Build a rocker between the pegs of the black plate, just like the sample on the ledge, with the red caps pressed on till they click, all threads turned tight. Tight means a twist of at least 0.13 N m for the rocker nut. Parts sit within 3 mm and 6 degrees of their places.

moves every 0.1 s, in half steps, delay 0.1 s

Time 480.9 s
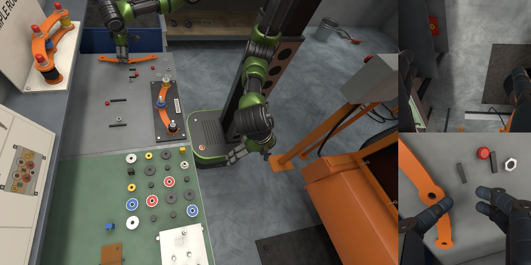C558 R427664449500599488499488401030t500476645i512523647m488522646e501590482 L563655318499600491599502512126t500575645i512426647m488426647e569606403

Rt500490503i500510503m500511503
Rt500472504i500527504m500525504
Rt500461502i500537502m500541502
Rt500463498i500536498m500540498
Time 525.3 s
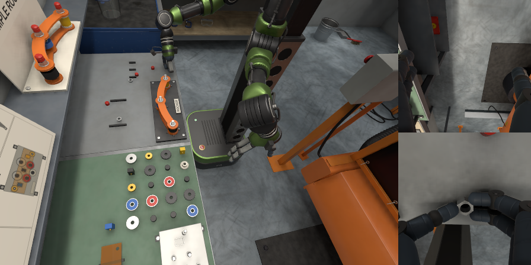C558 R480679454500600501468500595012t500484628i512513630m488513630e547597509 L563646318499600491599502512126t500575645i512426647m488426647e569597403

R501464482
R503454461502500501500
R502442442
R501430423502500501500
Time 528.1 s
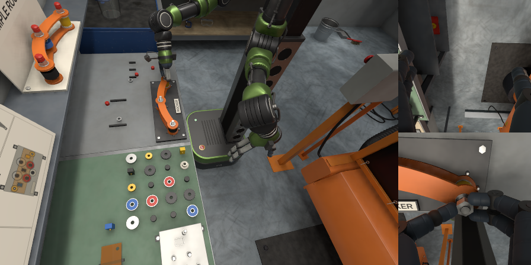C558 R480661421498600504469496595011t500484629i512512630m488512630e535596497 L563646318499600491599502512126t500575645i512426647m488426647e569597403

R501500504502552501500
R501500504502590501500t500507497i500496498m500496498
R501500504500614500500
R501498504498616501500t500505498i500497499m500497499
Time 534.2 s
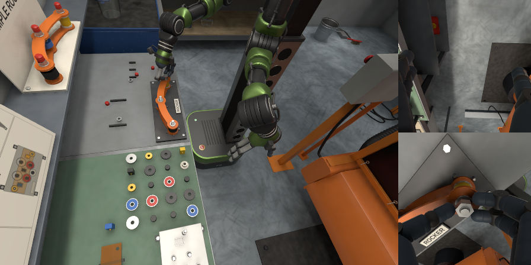C558 R479662421502600504545495589019t500480628i512518630m488515629e541597501 L563646318499600491599502512126t500575645i512426647m488426647e569597403

R501498502500496500500i500501500
R501498502500464500500i500501501
R503498503500424500500t500499501m500502501
R504498501500392500500
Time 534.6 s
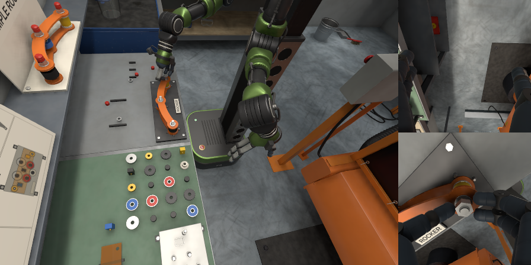C558 R480662421502600505534495594021t500480629i512519630m488518630e540597501 L563646318499600491599502512126t500575645i512426647m488426647e569597403

R502498499500376500500
R501498498498370499500
R502498499498370499500
R502498501499370498500
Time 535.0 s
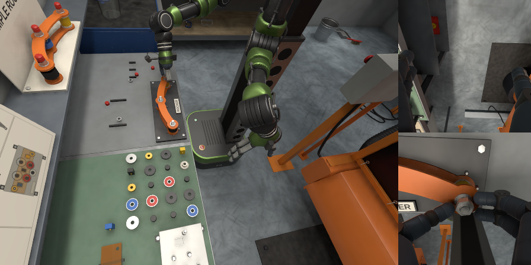C558 R480662421498600506469494595023t500479630i512519631m488519630e535596497 L563646318499600491599502512126t500575645i512426647m488426647e569597403

R502496501501370498500t500502500i500498500m500499501
R501496502501370498500t500502499i500499499m500499500
R503498503501372498500t500501500i500499500
R503498505501406498500t500505500i500495500m500495500
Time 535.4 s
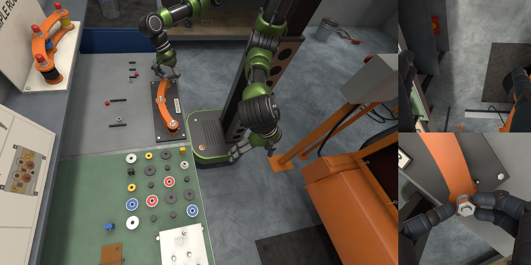C558 R480661421495600501409494542021t500481630i512518631m488519631e527593488 L563646318499600491599502512126t500575645i512426647m488426647e569597403

R503498503502458499500
R501498502502524501500t500505500m500495500
R501500502502578501500t500504497i500497498m500498498
R501500502500614500500t500508494i500494496m500495496
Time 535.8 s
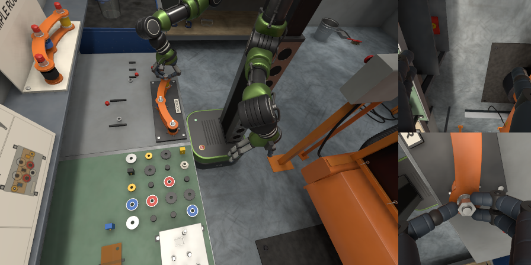C558 R480661421495600500401495509014t500484630i512515631m488515631e524591484 L563647317499600491599502512126t500575645i512426647m488426647e569597404

R499498502500628500500t500509493i500493496m500494496
R499498502498630499500t500508495i500494497
R499498502498630501500t500509495i500493497m500494498
R499498504498630501500
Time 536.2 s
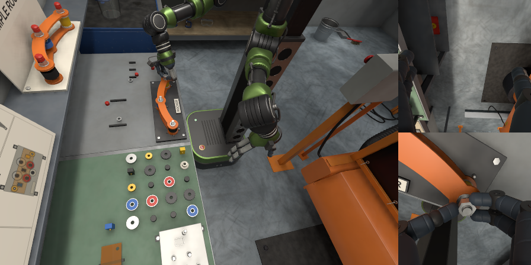C558 R480662420497600505441494580011t500485628i512514630m488513629e530594492 L563647318499600491599502512126t500575645i512426647m488426647e569597403

R501498504499632502500
R501498504499628502500
R501498504497624503500
R499496504497596503500t500505498i500497499m500498499
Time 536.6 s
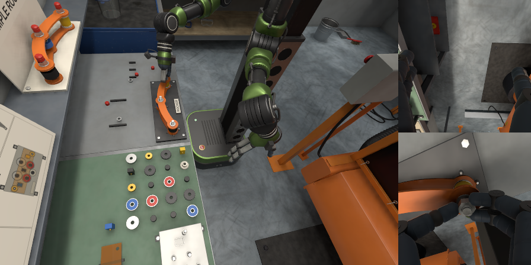C558 R480662420502600507517493598011t500485628i512513630m488513630e538596499 L563647317499600491599502512126t500575645i512426647m488426647e569597403

R501496504497548503500t500500499i500499500m500499500
R501498502499490502500t500499500i500501500m500501500
R503498503499434502500t500498500i500503500m500503500
R501500502500396500500t500497499i500504499m500504499
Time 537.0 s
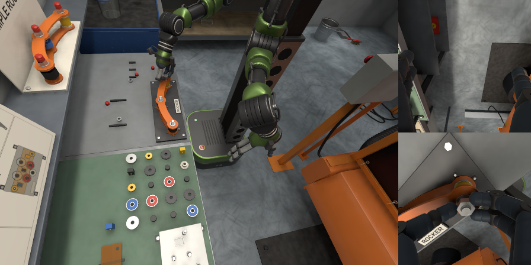C558 R480662421502600505538494592014t500483629i512514630m488514630e540597501 L563646318499600491599502512126t500575645i512426647m488426647e569597404

R501498502498378499500
R502498501498372499500m500502500
R502498501498370499500t500499501i500502501m500502501
R502498501498370499500m500502501
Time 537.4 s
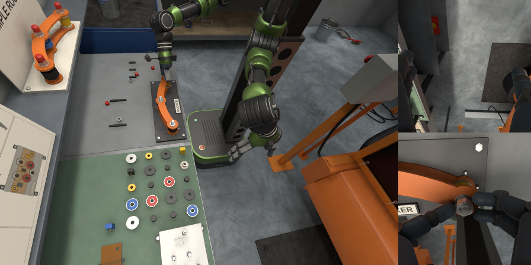C558 R480662421498600505465494593020t500480628i512518630m488517630e536596497 L563646318499600491599502512126t500575645i512426647m488426647e569597403

R502496501499370498500
R501496502501370498500i500499500m500499500
R501498502501370498500t500503498i500498499m500497499
R503498503501392498500t500505500i500495500m500495500
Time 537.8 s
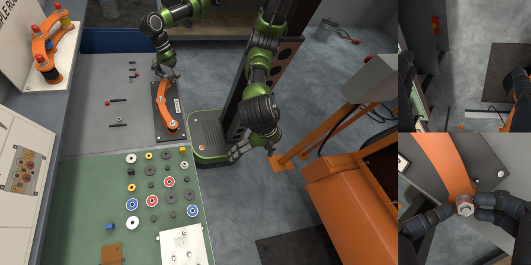C558 R480662421495600501408495538021t500480629i512518630m488518630e528593489 L563646318499600491599502512126t500575645i512426647m488426647e569597403

R503498503501442498500
R501498502502504501500t500504501i500496501m500496501
R501500502502564501500t500502498i500499499m500498499
R499500502502604501500t500508494i500495496m500494496
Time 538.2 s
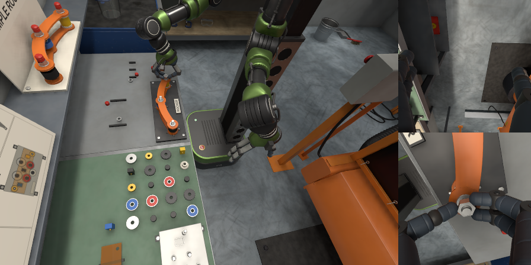C558 R480661421495600500401495512013t500484630i512514631m488515631e524591484 L563647317499600491599502512126t500575645i512426647m488426647e569597404

R501500502500624500500t500512491i500492495m500490494
R499498502500630500500t500510494i500494497m500491495
R499496502498630501500i500494498m500492497
R499496502498630501500t500509496m500493497
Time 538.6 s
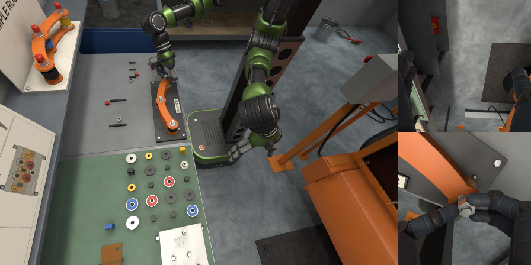C558 R480662421496600504429494570009t500486627i512512629m488512629e530594491 L563646318499600491599502512126t500575645i512426647m488426647e569597403

R499496502498630501500m500494497
R499498502498628501500t500508496i500495498m500494497
R499498504499624504500m500495497
R499496502499608504500t500505498i500497499m500497499
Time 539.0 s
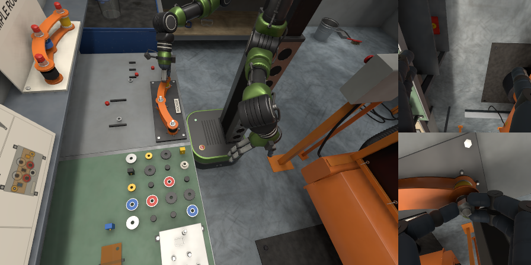C558 R480662421501600506502494600009t500486628i512512629m488512629e537596498 L563646318499600491599502512126t500575645i512426647m488426647e569597403

Rt500501500i500499500m500499500
R501498502498510501500t500499500i500501500m500501500
R503498503499450502500t500498499i500502499m500502499
R503500503499410502500t500497499i500503499m500503499
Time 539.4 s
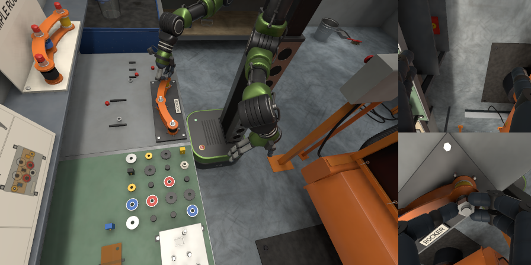C558 R480662421503600505542495591012t500484628i512513630m488513630e540597501 L563646318499600491599502512126t500575645i512426647m488426647e569597403

R501498502499384502500t500497500i500504500m500503500
R502498501498374499500t500498500
R502498501498370499500
R502498501499370498500m500502500
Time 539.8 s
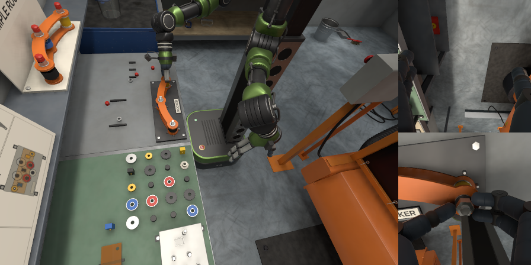C558 R480662421498600506482494598018t500481628i512516629m488516630e537596498 L563647318499600491599502512126t500575645i512426647m488426647e569597403

R501498502501370498500i500502500m500502500
R501498502501370498500t500499501i500501501m500501501
R501498502501370498500t500501500i500499500m500499500
R503498503501378498500t500502501i500498501m500498501
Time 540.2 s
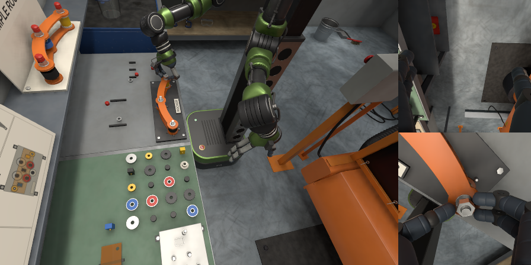C558 R480662421495600502416494554020t500480628i512518630m488518630e528594490 L563646318499600491599502512126t500575645i512426647m488426647e569597403

R503496503501422498500t500504501i500496501m500496501
R503496503502470499500t500504501i500496501m500496501
Rt500502500i500499500m500499500
Rt500503498i500497498m500497498
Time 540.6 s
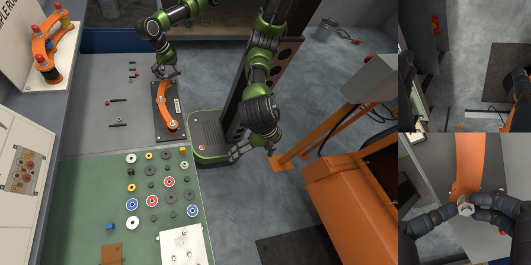C558 R480662421495600499400495504014t500484629i512515631m488515631e524591484 L563647317499600491599502512126t500575645i512426647m488426647e569597403

R501500502t500506496i500495497m500495497
Rt500505496i500496497
Rt500505498i500494498m500495498
Ri500495498
hold
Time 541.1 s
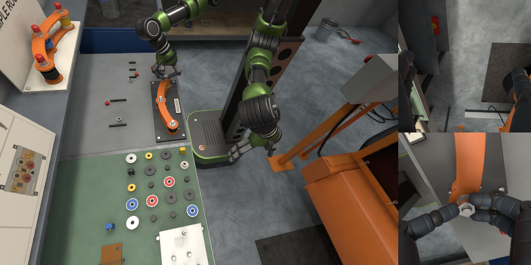C558 R480662421495600501400495505011t500486628i512513630m488513630e523591484 L563646318499600491599502512126t500575645i512426647m488426647e569597403

hold
R499498502i500496499
Rt500504498
Ri500497499
Rm500497499
Rt500503499
hold
R502498501498524501500
R502498501499568502500i500498499
R502498501500606500500
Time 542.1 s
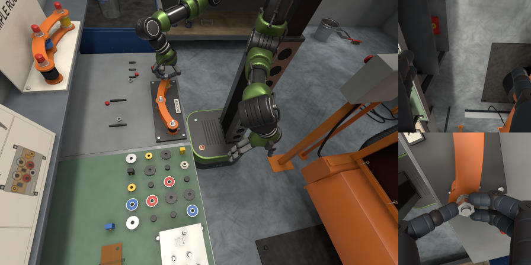C558 R480662421495600500400495506011t500485629i512513630m488513630e524591484 L563646318499600491599502512126t500575645i512426647m488426647e569597403

R502498501500624500500
R502500501498628499500
R502500501498630501500t500504498
R501500502498630501500i500497498m500496498
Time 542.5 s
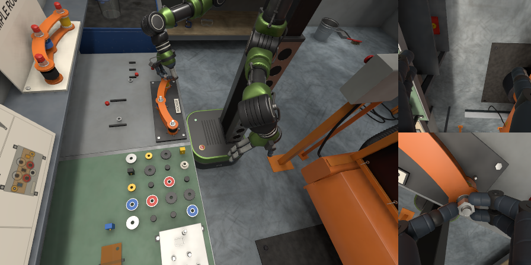C558 R480662420496600504430494571011t500485629i512513630m488513631e530594492 L563646318499600491599502512126t500575645i512426647m488426647e569597403

R501500502499630502500t500505497i500496498
R501498502499628502500t500504498
R501498502499624502500
R501498502498602501500t500503499i500498499m500498499
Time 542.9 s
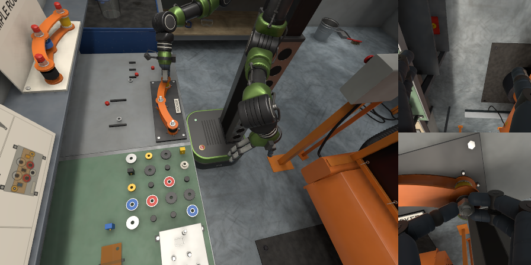C558 R480662420500600506504494600010t500486629i512513630m488513631e538596499 L563646318499600491599502512126t500575645i512426647m488426647e569597403

R502498501498556501500t500501500i500499500m500499500
R502498501499502502500t500499500i500501500m500501500
R504500501501446502500t500497500i500502500m500502500
R503500503502406501500t500496499i500504499m500504499
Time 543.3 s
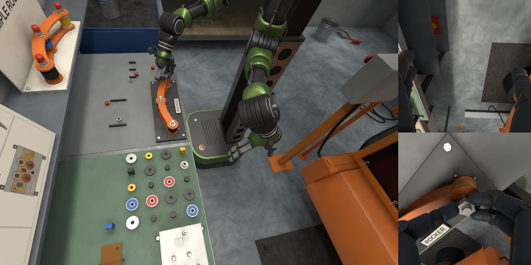C558 R479662420502600504544495590012t500485629i512514631m488514631e540597501 L563646318499600491599502512126t500575645i512426647m488426647e569597403

R503500503500382500500t500496500m500504500
R502498501498374499500t500497500i500503500
R502498501498370499500t500499500i500502500m500502500
R502498501499370498500i500502500
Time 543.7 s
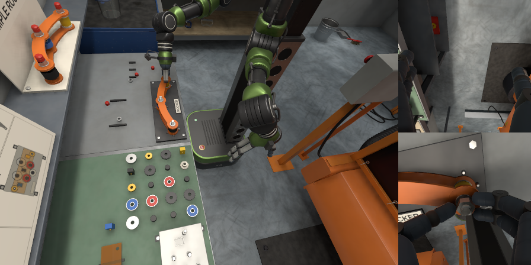C558 R480662421498600506481494598020t500481629i512518630m488518631e536596497 L563647318499600491599502512126t500575645i512426647m488426647e569597403

R503498503501370498500t500500501m500501500
R503498503501370498500i500500501m500499500
R503498503501370498500t500502499i500498499m500498499
R503498503501382498500t500504500i500496500m500496500
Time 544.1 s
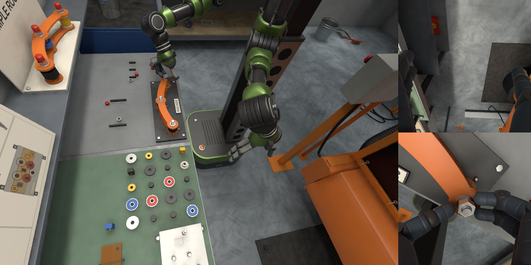C558 R480662420495600502415494553022t500480629i512519630m488519631e528594490 L563646318499600491599502512126t500575645i512426647m488426647e569597403

R503498505502426499500t500505500i500495500m500495500
R501498504502482499500i500496500m500495500
R501500502502548499500t500502499i500499499m500498499
R499500502500594500500t500505496i500497498m500496497
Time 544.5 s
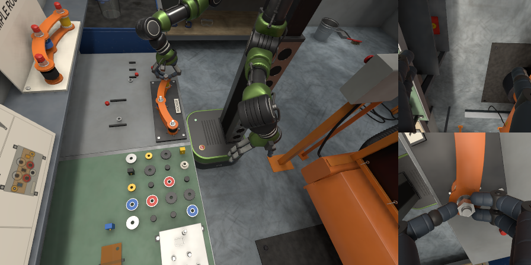C558 R480662420495600499400495504014t500484629i512515631m488515631e524591484 L563647317499600491599502512126t500575645i512426647m488426647e569597403

R501500502500620500500t500508494i500496497m500495496
R499498502500628500500i500495498m500495497
R499498502500630500500t500507496i500495498m500495498
R499496502499632502500t500508495i500494497m500494497
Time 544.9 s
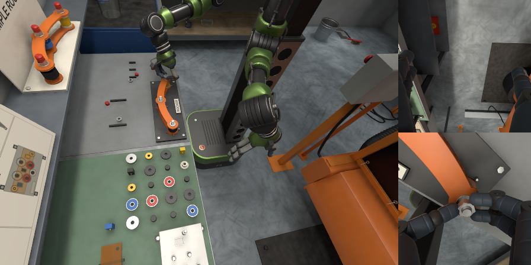C558 R480662420496600504424495565011t500486628i512514629m488514629e529594491 L563646318499600491599502512126t500575645i512426647m488426647e569597404

R501496502498632501500t500509495m500494497
R501496502497630503500t500510495i500493497m500493497
R501496502497624503500
R501496502499616504500t500507496i500495498m500494498
